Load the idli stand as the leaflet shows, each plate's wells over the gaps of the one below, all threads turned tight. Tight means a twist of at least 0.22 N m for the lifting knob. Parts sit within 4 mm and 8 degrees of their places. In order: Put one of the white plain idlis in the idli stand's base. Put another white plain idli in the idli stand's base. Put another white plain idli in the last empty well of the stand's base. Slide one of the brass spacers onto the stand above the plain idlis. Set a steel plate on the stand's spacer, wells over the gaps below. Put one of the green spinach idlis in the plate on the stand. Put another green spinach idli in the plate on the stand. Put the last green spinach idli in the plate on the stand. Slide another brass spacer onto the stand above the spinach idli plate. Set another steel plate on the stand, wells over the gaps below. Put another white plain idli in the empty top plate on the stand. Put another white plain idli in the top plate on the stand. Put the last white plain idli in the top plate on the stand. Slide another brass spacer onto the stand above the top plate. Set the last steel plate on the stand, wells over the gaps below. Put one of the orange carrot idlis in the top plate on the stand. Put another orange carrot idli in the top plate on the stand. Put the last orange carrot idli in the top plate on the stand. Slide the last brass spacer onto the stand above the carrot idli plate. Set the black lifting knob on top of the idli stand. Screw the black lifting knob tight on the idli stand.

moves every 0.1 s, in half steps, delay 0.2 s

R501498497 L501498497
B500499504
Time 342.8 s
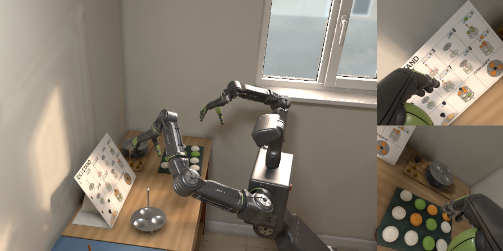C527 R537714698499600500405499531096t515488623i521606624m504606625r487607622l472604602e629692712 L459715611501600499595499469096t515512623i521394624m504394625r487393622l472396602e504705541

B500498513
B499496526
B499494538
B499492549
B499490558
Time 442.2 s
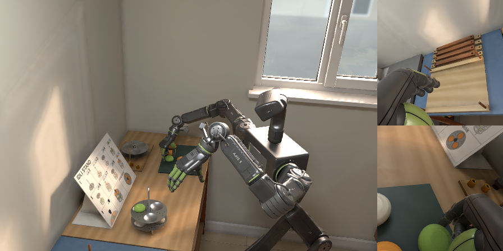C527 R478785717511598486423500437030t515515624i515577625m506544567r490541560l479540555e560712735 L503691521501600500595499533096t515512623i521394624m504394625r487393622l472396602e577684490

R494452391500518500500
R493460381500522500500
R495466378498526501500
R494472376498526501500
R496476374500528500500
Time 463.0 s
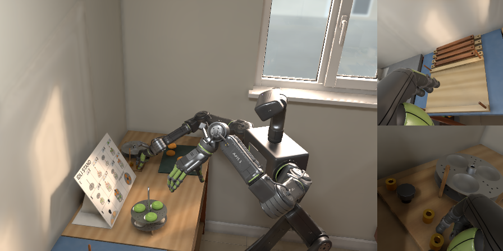C527 R435788697461591485466500594013t515527624i516568625m506544574r490540566l479539559e527724718 L503691521501600500595499533096t515512623i521394624m504394625r487393622l472396602e577684490

Rt500504500i500496500
Rt500505500i499500500
R502498499t500503499i500496499m500500499r500500499
Rm500500497r500500497l500500498
Rt500504499i501493499
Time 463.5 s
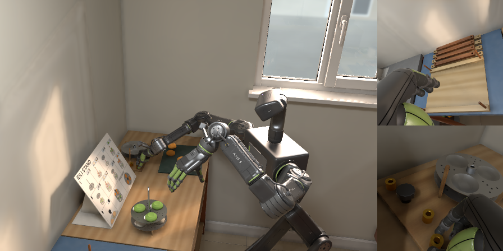C527 R436788697461591485466500594007t515532625i515564626m506544575r490540566l479539559e527724718 L503691521501600500595499533096t515512623i521394624m504394625r487393622l472396602e577684490

Ri501495499m500500497r500500497l500500498
hold
hold
R505476488500498500500t500506498i500495498m500500498r500501499l500501499
R507454475500492500500t501507498i501494498m500500497r500501498l500501498
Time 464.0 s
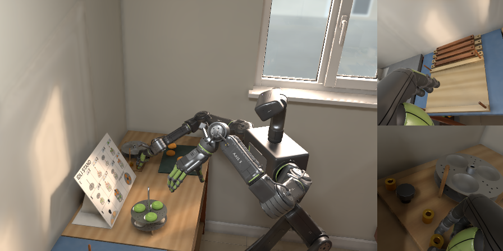C527 R435788697461591486466500594006t515532625i516562626m506544571r490540563l479539557e527724718 L503691521501600500595499533096t515512623i521394624m504394625r487393622l472396602e577684490

R514434448501482502500
R520426421501474502500m500500498r500501498l500500498
R523424401500466500500m500500498
R524430393500460500500e493480498
R527440388500454500500r499500499
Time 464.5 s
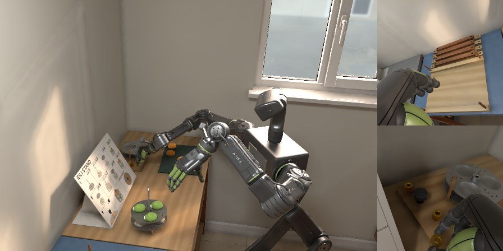C527 R438775686462591481455500589006t515533624i516562625m507544568r490541560l479540555e528721719 L503691521501600500595499533096t515512623i521394624m504394625r487393622l472396602e577684490

R528444385498450501500
R529446381498448499500
R529450381500448500500
R529454381500448500500
R529454381498448501500e464488463
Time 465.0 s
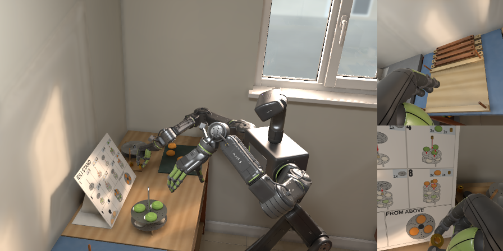C527 R446758651476591465418500557006t515533624i516562625m507544566r490541559l478540554e523718715 L503691521501600500595499533096t515512623i521394624m504394625r487393622l472396602e577684490

R529456381498450501500
R528456379500450500500
R526454379500454500500
R527454381498458501500
R527454388498464501500e458482431
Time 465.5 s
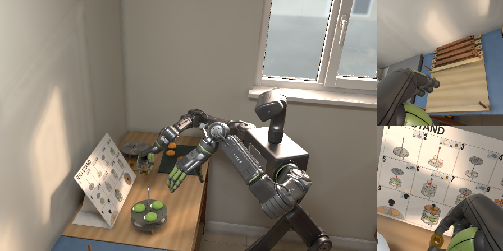C527 R454747621493591459401500517006t515533624i516562625m507544566r490541559l478540554e514716706 L503691521501600500595499533096t515512623i521394624m504394625r487393622l472396602e577684490

R525456401500470500500e463478432
R517466426500480500500e475484445
R511476453498488501500
R506486479
R503494497
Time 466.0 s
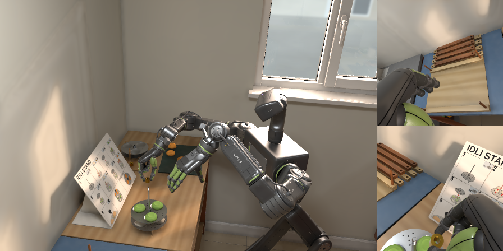C527 R460736592507591458401500486006t515533624i516562625m507544566r490541559l478540554e504711688 L503691520501600500595499533096t515512623i521394624m504394625r487393622l472396602e577684490

hold
hold
hold
Rt502507499i500494499
hold
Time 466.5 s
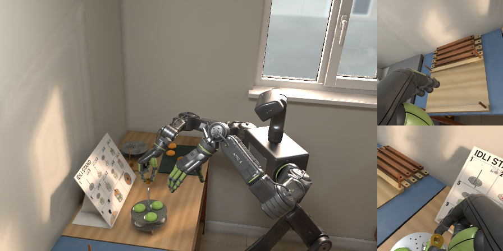C527 R461735589507590458401500483006t515533624i516562625m507544566r490541559l478540554e503711686 L503691520501600500595499533096t515512623i521394624m504394625r487393622l472396602e577684490

R501500504
hold
hold
R502496501
hold
R505498494
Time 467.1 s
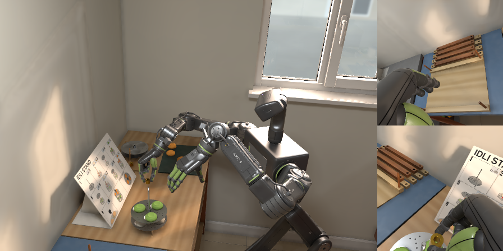C527 R461735590507590458401500483005t516533625i515563626m507544566r490541559l478540554e503711686 L503691520501600500595499533096t515512623i521394624m504394625r487393622l472396602e577684490

R507500483502500501500
R508502479504500501500t501505498
R507504481t501504498i501494498m500500501
R505506490r500500501l501500501
R503508497
R502506501i500495499m500500501
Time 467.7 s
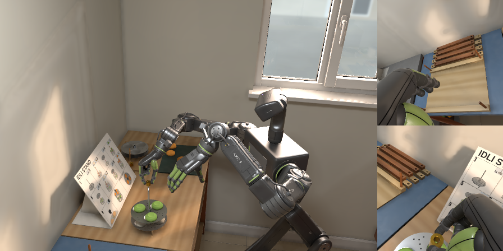C527 R462736586507591460401500483006t516533625i515563626m507544566r490541559l478540554e502711682 L503691520501600500595499533096t515512623i521394624m504394625r487393622l472396602e577684490

R502506501
R502506501
R502508501
R502506501
hold
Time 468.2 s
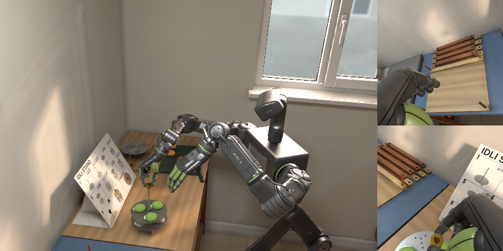C527 R462738585507591459401500483006t516533624i515563626m507544568r490541560l479540555e502712682 L503691520501600500595499533096t515512623i521394624m504394625r487393622l472396602e577684490

hold
hold
hold
R502514501
R502532501t500504499
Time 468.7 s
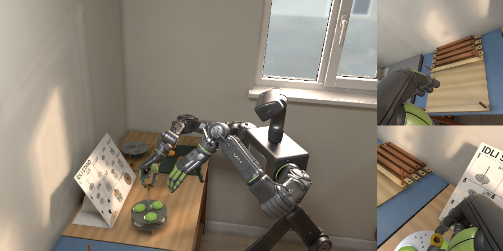C527 R462740585507591460401500483006t516533624i515563626m507544568r490541560l479540555e502712682 L503691520501600500595499533096t515512623i521394624m504394625r487393622l472396602e577684490

R502548501
R502560501
R502566501e502526501
R504566499
R504562499
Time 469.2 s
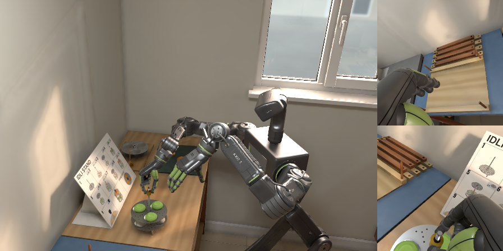C527 R462750585507591460401500483006t515533624i515563626m507544568r490541560l479540555e502718683 L503691520501600500595499533096t515512623i521394624m504394625r487393622l472396602e577684490

R504554501
R502538501
R502520501t500503500i501495499
R504506501t500501500i500498500
R502500501t500499500i500501500
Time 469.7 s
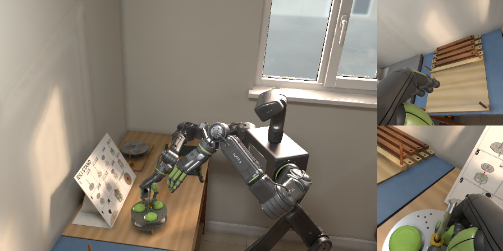C527 R462766585507591460401500483005t515533624i515563626m507544568r490541560l479540555e504725684 L503691520501600500595499533096t515512623i521394624m504394625r487393622l472396602e577684490

Rt500496500i500503500
Rt500494500i500504500
Rt500492500i500507499m500500502r500500502l500500502
Ri500505499m500499503
Rt500496500m500500505r500500503
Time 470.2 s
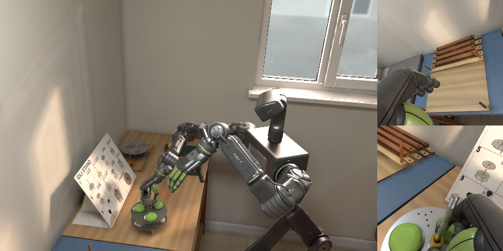C527 R462767585507591460401500483010t515530624i515567626m507544568r490541560l479540555e504726684 L503691520501600500595499533096t515512623i521394624m504394625r487393622l472396602e577684490

Rl500500502
Ri500499500m499500503r500500502
Ri500499500r500500502l500500502
Rm500500501
Rr500499501
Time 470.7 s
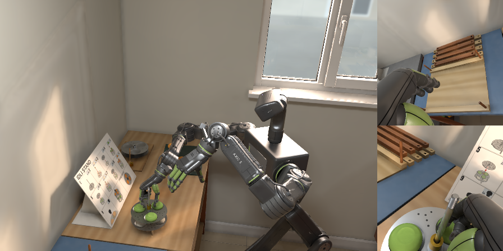C527 R462767585507591460401500483019t515523624i515571625m506543574r490541564l478540558e504725684 L503691520501600500595499533096t515512623i521394624m504394625r487393622l472396602e577684490

Rr500499501l501499501
hold
R501496504
R498490521
R490482545500504500500t500498500i500501500
R483474576500512500500e520480552
R480470600500518500500e528474565
R476472614499524498500
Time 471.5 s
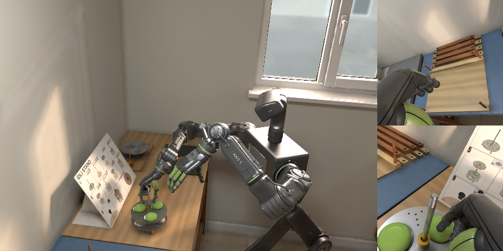C527 R460765592506591460401500486020t515522624i515571625m507543574r490540566l479539560e505725687 L503691520501600500595499533096t515512623i521394624m504394625r487393622l472396602e577684490

R475476620499528498500
R476480622500530500500
R476486622500532500500
R476490622500534500500e547486553
R476494622500536500500e545486545
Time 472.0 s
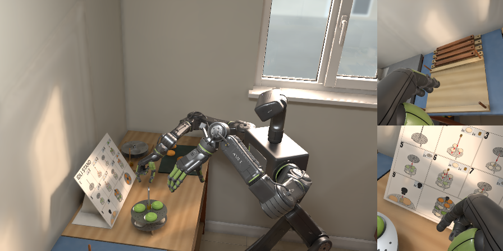C527 R453758624496591459401500511021t515522624i515572625m507543574r490540566l479539560e516720707 L503691521501600500595499533096t515512623i521394624m504394625r487393622l472396602e577684490

R476500622500538500500e544486541
R476506622502540499500
R477508620502540499500
R477512620501540502500
R477516620501540502500
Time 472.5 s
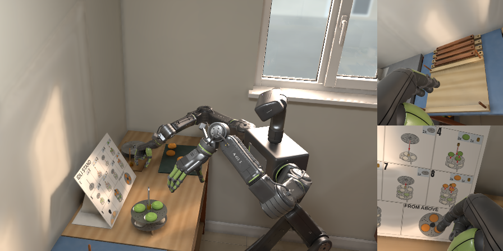C527 R444759662481591463413501549021t515522624i515572625m507543574r490540566l479539560e530716722 L503691521501600500595499533096t515512623i521394624m504394625r487393622l472396602e577684490

R477518620500538500500
R477522618500538500500
R477522618501536502500
R477522618502534501500
R475520618502534499500
